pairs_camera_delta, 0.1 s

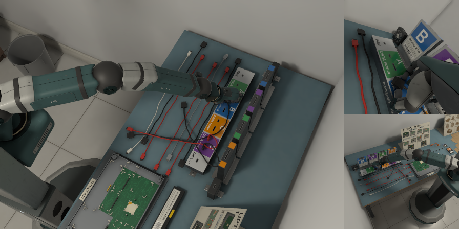R 222 -49 1576, 6 38 92, 99 -17 1, 18, tips 17 24 106, 17 70 107, 6 44 74. Base. Camera 1431, -7 -44 -89

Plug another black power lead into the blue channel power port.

position x=-1 y=+1 z=+2 rotation rx=-0.1 ry=+0.0 rz=+0.1 grip=-1 thumb thumb_x=+0 thumb_y=+2 thumb_z=+0 index index_x=-1 index_y=-2 index_z=+0 middle middle_x=+0 middle_y=+0 middle_z=-1 | base forward=+0 left=+0 turn_left=+0.0
